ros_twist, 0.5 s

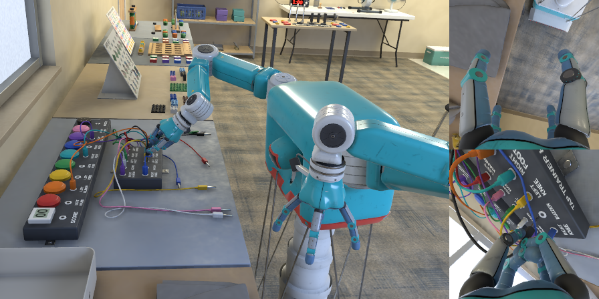R 492 -256 891, 70 -15 -69, 9 99 -13, 8, tips 0 -6 126, -12 0 96, 0 15 123, 18 0 75. L 234 458 1025, 0 0 -100, -50 -87 0, 126, tips 0 73 123, 73 0 123, 0 -73 123, -73 0 123. Base. Camera 577 1105 1506, -22 -89 -41, -98 21 6

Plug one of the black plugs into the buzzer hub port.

right_twist: {linear: {x: 0.001, y: -0.001, z: -0.019}, angular: {x: 0.15, y: -0.10, z: 0.00}}
right_gripper: {position: 0.000}
right_thumb: {thumb_x: 0.000, thumb_y: 0.000, thumb_z: 0.000}
right_index: {index_x: 0.000, index_y: 0.000, index_z: 0.000}
right_middle: {middle_x: 0.000, middle_y: 0.000, middle_z: 0.000}
right_ring: {ring_x: 0.000, ring_y: 0.000, ring_z: 0.000}
left_twist: {linear: {x: 0.000, y: 0.000, z: 0.000}, angular: {x: 0.00, y: 0.00, z: 0.00}}
left_gripper: {position: 0.126}
left_thumb: {thumb_x: 0.000, thumb_y: 0.000, thumb_z: 0.000}
left_index: {index_x: 0.000, index_y: 0.000, index_z: 0.000}
left_middle: {middle_x: 0.000, middle_y: 0.000, middle_z: 0.000}
left_ring: {ring_x: 0.000, ring_y: 0.000, ring_z: 0.000}
cmd_vel: {linear: {x: 0.000, y: 0.000}, angular: {z: 0.000}}
